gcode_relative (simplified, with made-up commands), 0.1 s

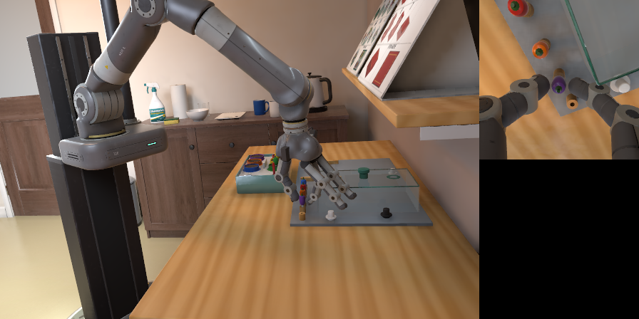R 637 214 58, -2 9 -100, 100 7 -2, 21, tips 0 -23 176, 30 122 159, 0 21 178, -30 125 157. Base. Camera 1184 -564 422, -67 69 -26, 73 68 -9

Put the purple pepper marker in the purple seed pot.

G91 G1 X0.0 Y0.0 Z0.0 A0.0 B0.0 C0.0 S10.6
M100 (thumb) 0.0 1.2 0.0
M100 (middle) 0.0 -1.0 0.0
